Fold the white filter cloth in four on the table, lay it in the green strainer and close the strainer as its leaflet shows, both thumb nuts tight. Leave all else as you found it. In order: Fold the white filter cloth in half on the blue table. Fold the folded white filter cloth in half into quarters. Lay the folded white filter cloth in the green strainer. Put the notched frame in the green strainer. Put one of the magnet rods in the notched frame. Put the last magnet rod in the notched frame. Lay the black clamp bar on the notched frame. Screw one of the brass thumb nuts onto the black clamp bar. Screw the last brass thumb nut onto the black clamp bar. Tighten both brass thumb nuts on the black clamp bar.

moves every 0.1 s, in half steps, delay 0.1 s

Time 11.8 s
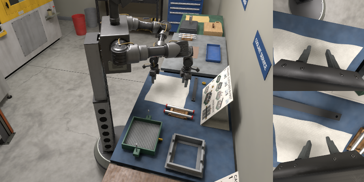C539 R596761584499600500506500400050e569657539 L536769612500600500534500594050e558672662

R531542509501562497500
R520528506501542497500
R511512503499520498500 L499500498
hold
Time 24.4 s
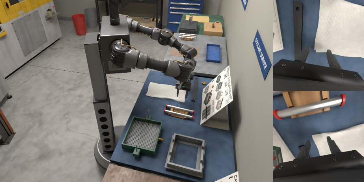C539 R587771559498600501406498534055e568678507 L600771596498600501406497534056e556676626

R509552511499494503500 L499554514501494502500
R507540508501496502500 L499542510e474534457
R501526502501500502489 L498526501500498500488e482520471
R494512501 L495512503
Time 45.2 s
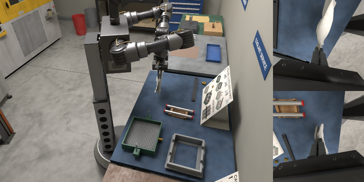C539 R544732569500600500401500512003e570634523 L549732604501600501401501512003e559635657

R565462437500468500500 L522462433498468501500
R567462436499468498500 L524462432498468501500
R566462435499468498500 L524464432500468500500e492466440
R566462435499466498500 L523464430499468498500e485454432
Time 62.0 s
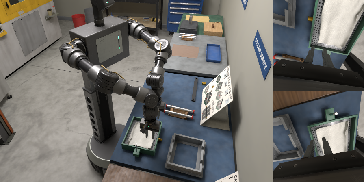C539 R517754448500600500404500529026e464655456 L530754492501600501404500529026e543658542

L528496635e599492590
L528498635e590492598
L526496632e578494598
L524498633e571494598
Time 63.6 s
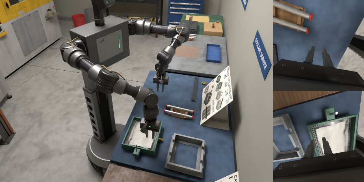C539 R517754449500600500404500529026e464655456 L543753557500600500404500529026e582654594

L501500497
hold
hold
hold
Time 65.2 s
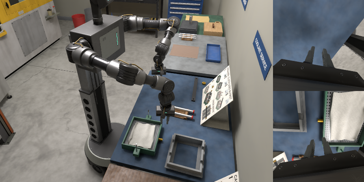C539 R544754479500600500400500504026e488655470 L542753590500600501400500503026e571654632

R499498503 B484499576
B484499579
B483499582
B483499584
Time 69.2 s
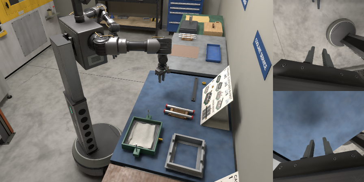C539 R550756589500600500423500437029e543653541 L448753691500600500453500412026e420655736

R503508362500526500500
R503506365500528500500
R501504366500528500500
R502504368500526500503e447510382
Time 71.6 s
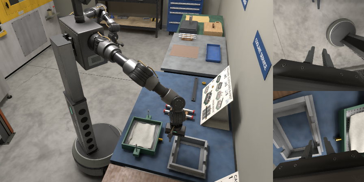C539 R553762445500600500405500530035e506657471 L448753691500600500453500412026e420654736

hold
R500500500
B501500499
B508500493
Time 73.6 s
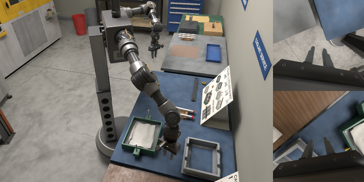C539 R541762420500600500424500565035e508657462 L541753687499600500422500437026e532654739

hold
hold
hold
hold
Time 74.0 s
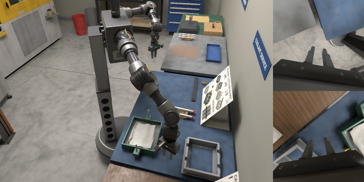C539 R541762420500600500424500565035e507657462 L541753687500600500422500438026e532655739

hold
hold
hold
R536500532500480500500
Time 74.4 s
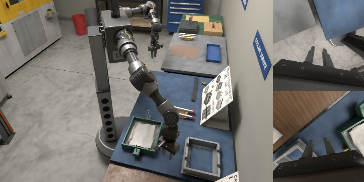C539 R540762420500600500424500565035e507657462 L541753687500600500422500438026e533655739

R568500562500460500500
R584498578500452500500
R576498571498456501500
R558498554500466500500
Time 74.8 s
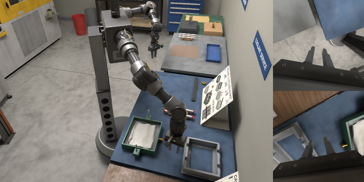C539 R553762431500600500410500544035e511657463 L541753687500600500422500438026e533655739

R537500534500478500500
R515500514
hold
hold
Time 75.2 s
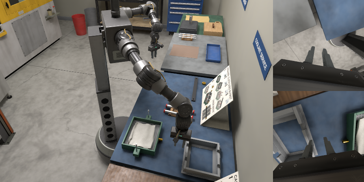C539 R560762437500600500405500531035e515657465 L541753687500600500422500438026e533655739

hold
hold
hold
R501500502
hold
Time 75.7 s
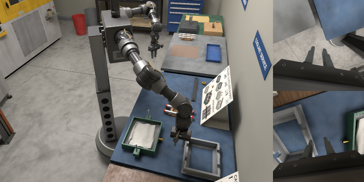C539 R560762437500600500405500532035e515657465 L541753687500600500422500438026e532655739

R501500502
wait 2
R532500483484498505500
R561498470471496510500
R565496472471496510500
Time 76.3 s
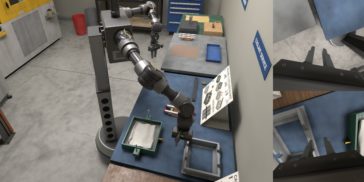C539 R563762435498600493405501531035e518658465 L541753687500600500422500438026e533655739

R542496481479498508500
R520498490488498503500
hold
hold
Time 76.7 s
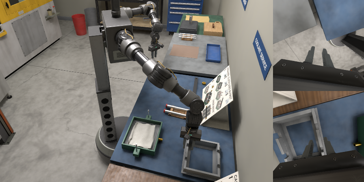C539 R572761432494598481404500529035e530661471 L541753687499600500422500438026e533655739

R499498498
hold
R502516499
R497542495
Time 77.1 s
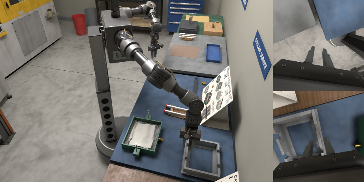C539 R571761432494598481404500529035e529660471 L541753687500600500422500438026e533655739

R493556492
R497554495
R500544500
R501534502
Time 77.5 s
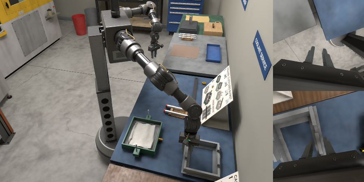C539 R571772431494598481404500529035e533667474 L541753687500600500422500438026e532655739

R500520500
R500508500
hold
hold
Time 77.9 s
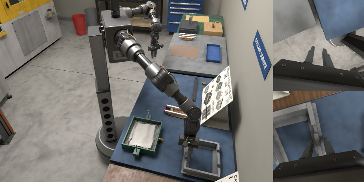C539 R571776431494598481404500529035e535671476 L541753687500600500422500438026e532655739

R500500500500500500465
hold
hold
hold
hold
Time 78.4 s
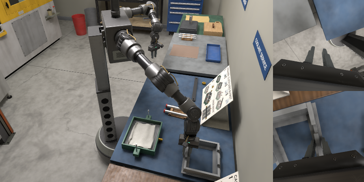C539 R571776431494598481404500529015e535671476 L541753687500600500422500438026e532655739

hold
R498488501
R498470501
R502452499
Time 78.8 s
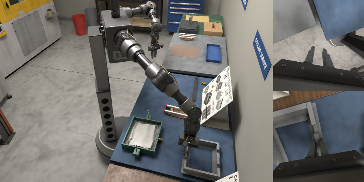C539 R570775431493598481404499529012e535671476 L541753687500600500422500438026e532655739

R503446501
R501450502
hold
hold
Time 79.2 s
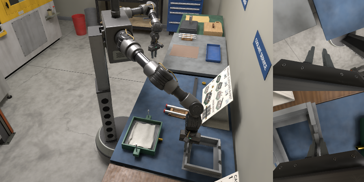C539 R571766431493598481404499529012e532664473 L541753687500600500422500438026e533655739

hold
R502496499
R500494500499500494500 B499500501
B492500506
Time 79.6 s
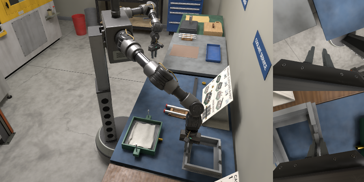C539 R571766431493598481404498529012e532664473 L541753687500600501422500438026e532655739

B482500514
B477500518
B483500514
R497492499497500495500
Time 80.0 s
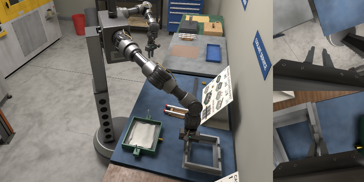C539 R570766433494598481403499525012e529664474 L532753688499600500424500435026e523655740

hold
hold
R508500502501500497500
hold
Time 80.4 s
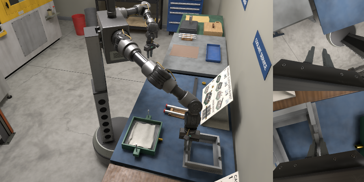C539 R572766434494598480403499525012e529663474 L532754689499600500424500434026e520655741

hold
hold
hold
hold
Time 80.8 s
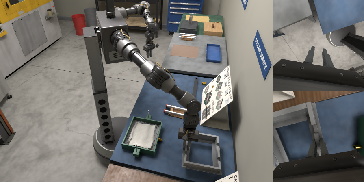C539 R570766434495598481403500525012e529663474 L530753689500600500424500435026e520655741

hold
R491460508504468500500
R479426515509434504500
R472418524513418506500
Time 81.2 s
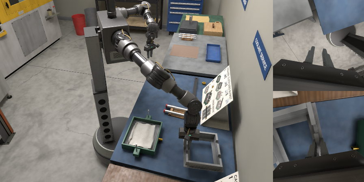C539 R570762435496598482401497510012e528662473 L531753689499600501424500435026e520655741

R465434528511420507500
R466450532512418504500
R466458532512418504500
R462466534513418502500
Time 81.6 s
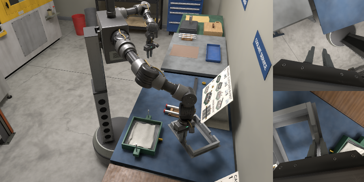C539 R563750440498599489413493452012e513655465 L531753689500600500424500435026e520655741

R458468535512418500500
R456472536512418500500
R457476538512418500500e448508487
R458482539512418497500
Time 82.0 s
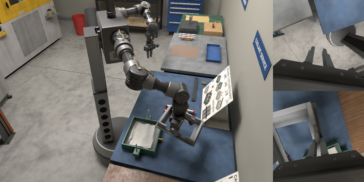C539 R555745446501600495455496411012e500654461 L531753689500600500424500435026e520655741

R458488539513416494500
R453490535511416496500
R455490537510418494500
R457492538512420493500
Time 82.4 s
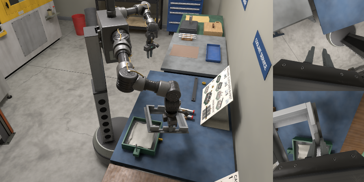C539 R546743454504600502516502401012e488656459 L531753689499600500424500435026e520654741

R457494538512420493500
R457496538509418492500
R456496536507420489500
R456496536507422489500
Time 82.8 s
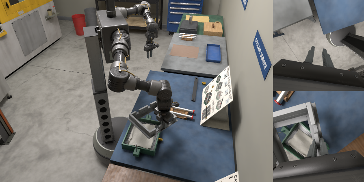C539 R538743461507599510569503427012e477654459 L531753689500600500424500435026e520654741

R459494532508428490500
R469494526507446496500
R480496517505466497500
R490496511503484501500
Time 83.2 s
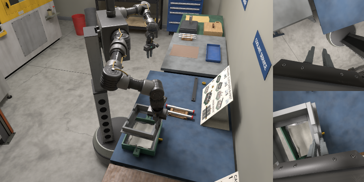C539 R530743467508598517594498466012e469652459 L530753689500600500424500435026e520654741

hold
R498496501501500506500e518484499
hold
R498496501501500506500
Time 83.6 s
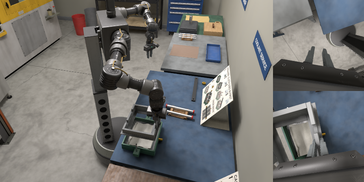C539 R530743467508598519595498470012e468651459 L531753689500600500424500435026e520654741

hold
hold
R497520502501500506500
R497546502
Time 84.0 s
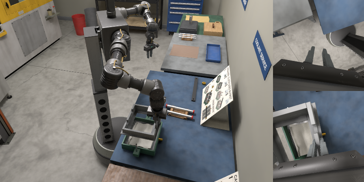C539 R530743467507598519595499470012e469650459 L531753689500600500424500435026e520655741

R497560502
R498558501
R497558502501498506500
R497556502
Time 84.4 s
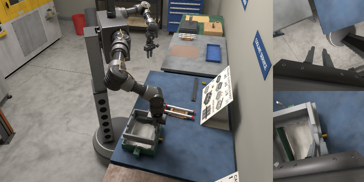C539 R530756467506598519595500470012e474652459 L531753689500600500424500435026e520655741

R497544502
R497532502500500507500
R497522502
R497514502e529490501 Le498500501
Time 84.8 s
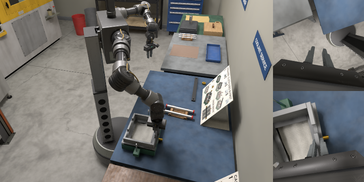C539 R530766467505598519596501471012e481653459 L531753689500600500424500435026e520655741

R498504501
hold
hold
hold
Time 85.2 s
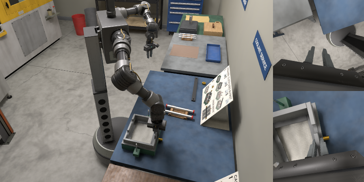C539 R530767468504598519596501471012e485652459 L531753689500600500424500435026e520655741

hold
R498502501500500500514
hold
hold
hold
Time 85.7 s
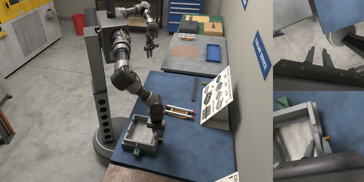C539 R529768468505598519596501471026e484652459 L531753689500600500424500435026e520655741

R500496500
R500478500
R498456501
R498446501
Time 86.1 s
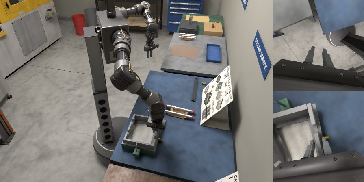C539 R530765468504598519596501471026e484652459 L531753689500600500424500435026e520655741

R504448507498506501503
R534468540497534507500
R565490577495566515506
R586500600494584518500
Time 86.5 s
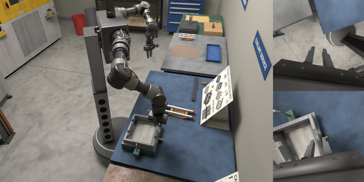C539 R533756473505598517590503457031e480650459 L530753689500600500424500435026e520655741

R590500607493590516503
R587500606492592514500
R584502604493590511500
R584506604492590510500
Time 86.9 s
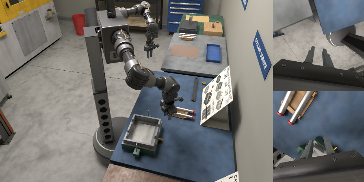C539 R551757494502599510547508412035e501654461 L531753689500600500424500435026e520655741

R582516600492590510500
R580530597491588508500e632524572
R573542589491582505503e619526577
R549544562492560502500
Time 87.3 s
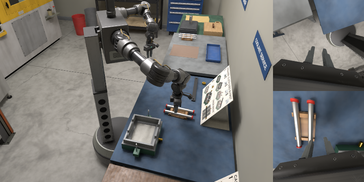C539 R568761514500600503486503401035e528659473 L531753689500600500424500435026e520655741

R524540532496536500500
R506524510497516499500
hold
R499500498
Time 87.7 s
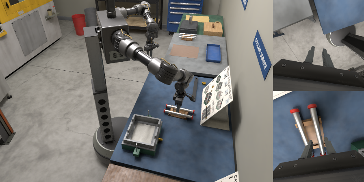C539 R573768520499600500463499407038e541663483 L531753689500600500424500435026e520655741

hold
hold
hold
hold
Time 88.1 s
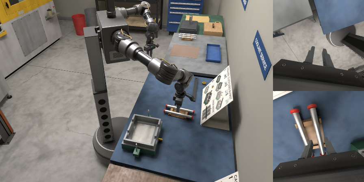C539 R573768520499600500464499407038e541664483 L531753689500600500424500435026e520655741

hold
hold
R502524499502502499500
R504546495
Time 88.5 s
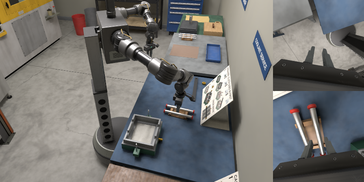C539 R573768520500600500464500407038e541663483 L531753689500600500424500435026e520655741

R502552496
R502542499499500498500
R500530500
R500520500
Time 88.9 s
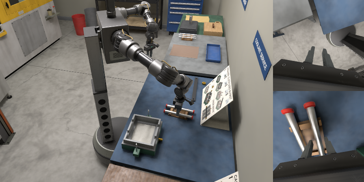C539 R573778520500600500463500407038e542668485 L531753689500600500424500435026e520655741

R500510500
hold
R500500500
R500500500500500500462
hold
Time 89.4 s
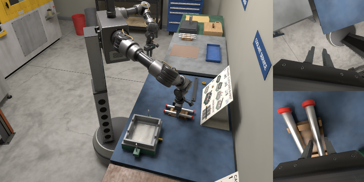C539 R573780520500600500463500407038e542670485 L531753689500600500424500435026e520655741

hold
hold
R500496500
R500480500
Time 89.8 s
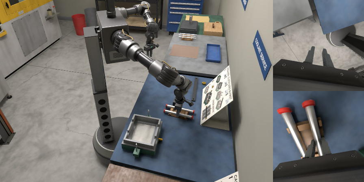C539 R574780520500600500463500407021e542670485 L531753689500600500424500435026e520655741

R500460500
R500448500
R498446501
R498462501
